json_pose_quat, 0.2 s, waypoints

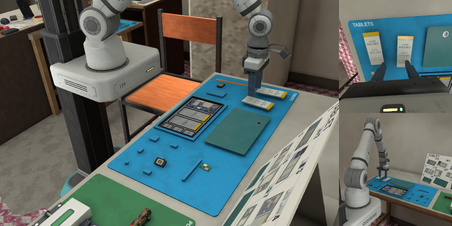R 573 180 44, 0 0 -100, 7 -100 0, 53. Base. Camera 944 -749 568, -53 66 -53, 80 60 -6
{"arm": {"position": [0.573, 0.180, 0.044], "rotation": [0.001, -0.999, -0.037, 0.002], "gripper": 0.053}, "base": [0.000, 0.000, 0.000]}

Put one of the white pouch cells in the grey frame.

{"arm": {"position": [0.595, 0.222, 0.042], "rotation": [0.003, -0.999, -0.041, -0.002]}}
